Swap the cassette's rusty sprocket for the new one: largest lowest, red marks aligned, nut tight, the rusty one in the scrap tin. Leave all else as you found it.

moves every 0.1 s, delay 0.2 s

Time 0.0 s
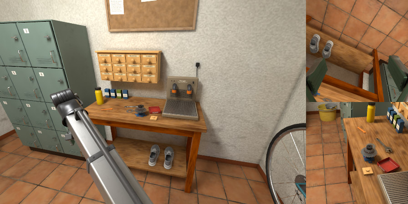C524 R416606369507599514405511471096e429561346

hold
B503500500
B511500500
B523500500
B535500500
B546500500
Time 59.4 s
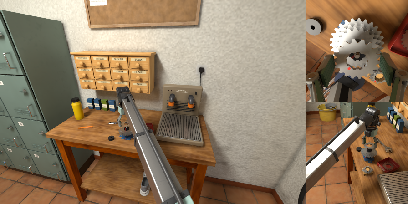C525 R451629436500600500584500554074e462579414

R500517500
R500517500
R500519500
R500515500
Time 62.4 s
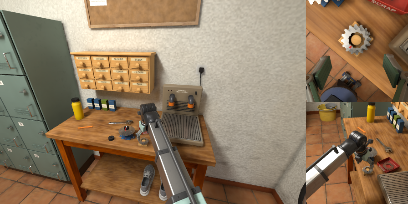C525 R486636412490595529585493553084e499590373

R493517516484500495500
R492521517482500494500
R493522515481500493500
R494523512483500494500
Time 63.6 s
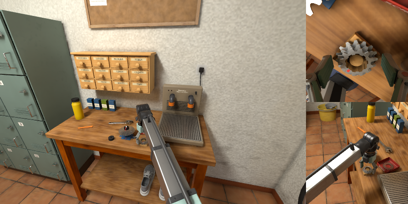C525 R483651419500600500584500554079e491600396

hold
R500500500500500500460
R500500500500500500460
R500500500500500500460
hold
R500500500500500500460
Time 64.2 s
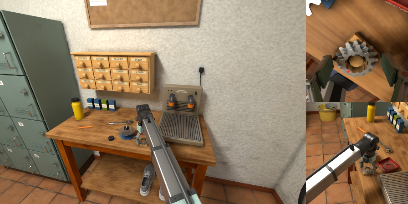C525 R483651419500600500584500554078e491600396

R500500500500500500490
R500499500500500500490
R500494500500500500490
R499485501
R493470504
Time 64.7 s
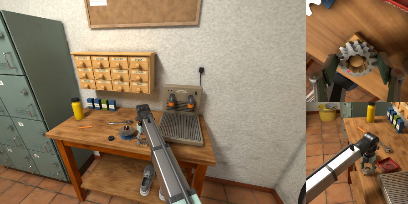C525 R483651419500600500584500554066e491600396

R485457508
R470453516
R457456523
R446466530
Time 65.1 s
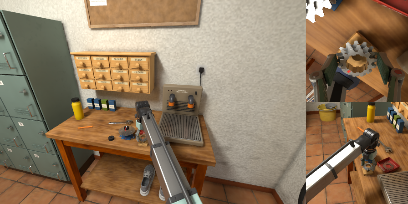C525 R481644420500600500584500554066e489593397

R441474533
R442483532
R448490528
R464495519
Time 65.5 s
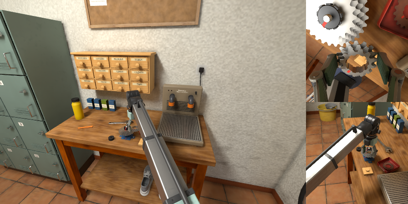C525 R465631428500600500584500554066e475582406

hold
R493499503
hold
hold
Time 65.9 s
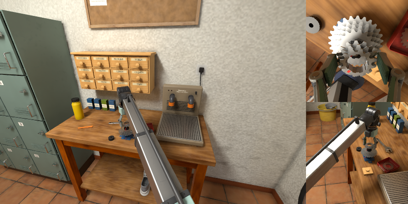C525 R452629436500600500584500554066e462579414

hold
R500508500
R500516500
R500519500
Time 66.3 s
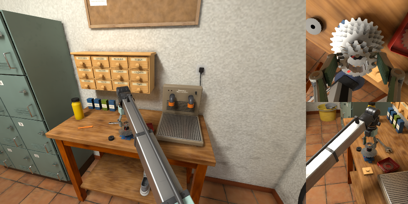C525 R451629436500600500584500554066e462579414

R500517500
R500515500
R500514500
R500510500
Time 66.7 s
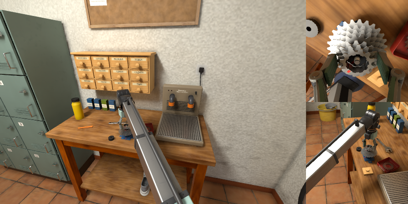C525 R451634436500600500584500554066e462584414

hold
hold
R500501500
hold
hold
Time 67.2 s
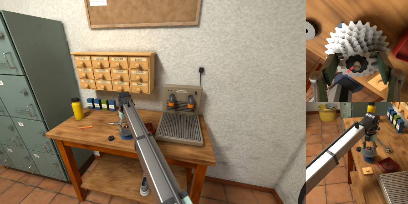C525 R452637436500600500584500554066e462587414

R500501500500500500510
hold
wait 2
R500495500
R500487500
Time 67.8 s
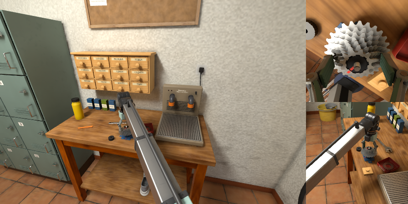C525 R452638436500600500584500554076e462587414

R496479498502496501500
R488475494505488503500
R479478488509481504500
R472485484511476505500
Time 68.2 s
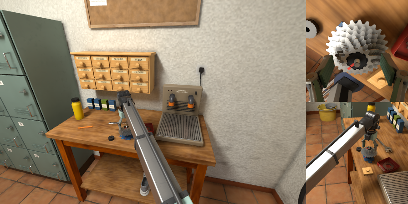C525 R452635436500600500584500554076e462584414

R467493481513475504500
R465501480513474504500
R466510481514474503500
R468517482514474503500
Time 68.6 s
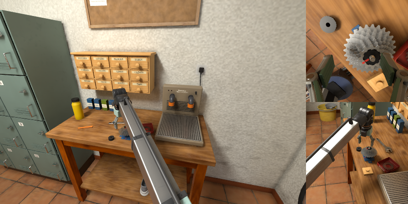C525 R444628431493599510569497572076e458580404

R474522485514476502500
R481525489513478501500
R489522494511483501500
hold
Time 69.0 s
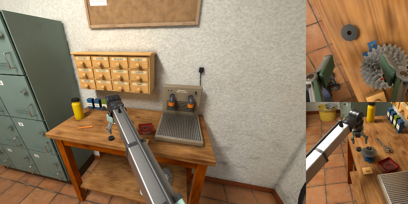C525 R434632426487597521549488587076e453585392

hold
R499501500501499500500
R500500500
hold
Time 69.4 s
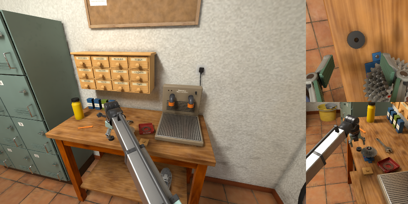C525 R430638424481594529533478592076e454592387

R500501500499500499475
R496505504495500497500
R491511508490500494500
R487516512485500490500
R486520513482500488500
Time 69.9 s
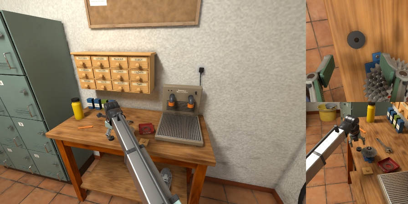C525 R430639424482594529532478592075e453592388

R488522512481500488500
R491523509483500489500
R494523505488500493500
R497523502493500496500
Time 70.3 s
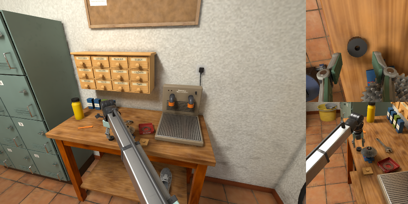C525 R426645428493599511530492595051e443594401

R499518500
hold
hold
hold
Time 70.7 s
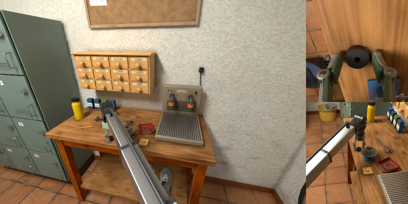C525 R425652429500600500530500595051e438600408

hold
R500500501500500500460
R500500501500500500460
R500500500500500500460
R500500500500500500460
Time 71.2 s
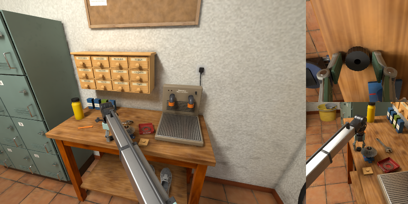C525 R425653429500600500530500595051e438601409

R500500500500500500490
R500500500500500500490
R500497500500500500490
R500493500
R502482500500496500500
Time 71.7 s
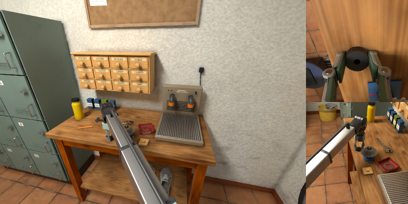C525 R425653429500600500530500595038e438601409

R505469501500488500500
R512458503500481500500
R520453505500476500500
R528456507500475500500
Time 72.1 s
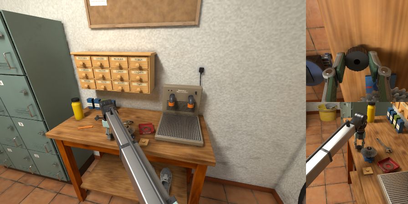C525 R425646429500600500523500597038e438597409

R535459508500474500500
R540465510500474500500
R544470510500474500500
R544480511500475500500
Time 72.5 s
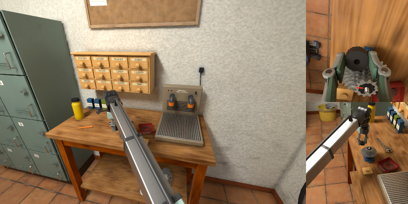C525 R434632432500600500495500600038e445584411

R541491510500477500500
R532499507500482499500
R519502504500489499500
hold
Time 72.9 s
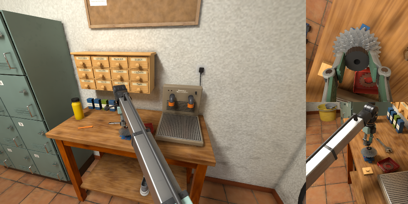C525 R448626435499600500468500595038e458577414

hold
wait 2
R500504501
R500509501
R500512500
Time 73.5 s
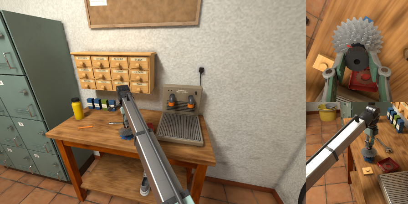C525 R451626436500600500462500592038e462577414

R500511500500504500500
R500507500500522500500
R500503500500544500500
R500502500500561500500
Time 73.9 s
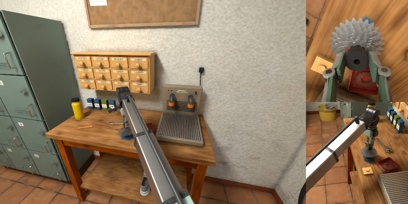C525 R452630436500600500463500593038e462580414

R500501500500569500500
R500501500500571500500
R500501500500572500500
R500501500500573500500
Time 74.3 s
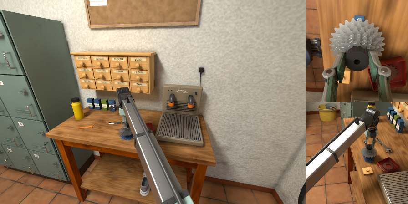C525 R451630436500600500518500598038e462581415

R500501500500573500500
R500501500500573500500
R500501500500572500500
R500501500500572500500
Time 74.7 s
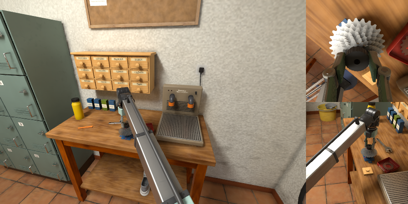C525 R451630436500600500583500555038e462581414

R500501500500572500500
R500501500500573500500
R500501500500573500500
R500501500500573500500
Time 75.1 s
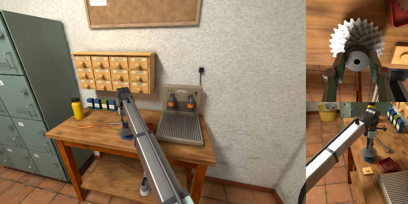C525 R452630436500600500598500478038e462581414

R500501500500572500500
R500501500500572500500
R500501500500572500500
R500501500500572500500
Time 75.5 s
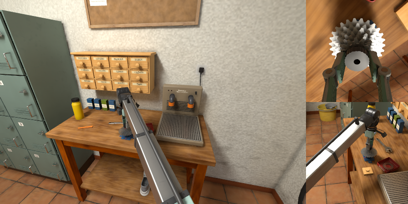C525 R452630436500600500551500414038e462581414

R500501500500572500500
R500501500500573500500
R500501500500569500500
R500501500500550500500
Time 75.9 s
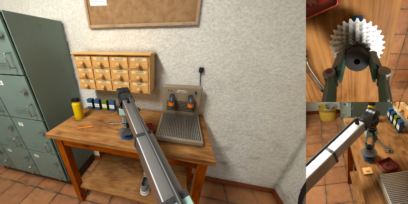C525 R452630436500600500474500403038e462581414

R500501500500528500500
hold
hold
hold
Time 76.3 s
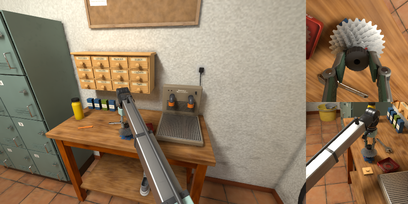C525 R452630436500600500423500436038e462581414

hold
R500501500500496500510
R500501500500489500507
R500501500500470500500
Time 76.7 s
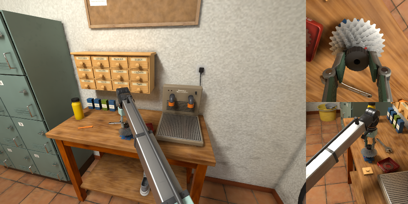C525 R451630436500600500421500439038e462581414

R500500500500450500500
R500499500500435500500
R500499500500429500500
R500500500500427500500
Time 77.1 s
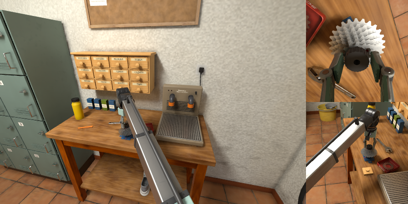C525 R452631436500600500447500415045e462581414

R500500500500426500500
R500500501500426500500
R500500501500426500500
R500500500500426500500
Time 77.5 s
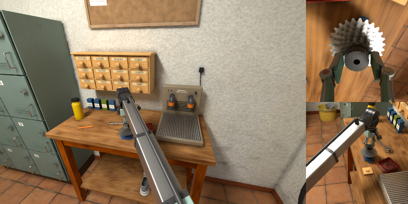C525 R452630436500600501525501403045e462581414

R500500500500426500500
R500500500500426500500
R500500500500426499500
R500500500500426499500
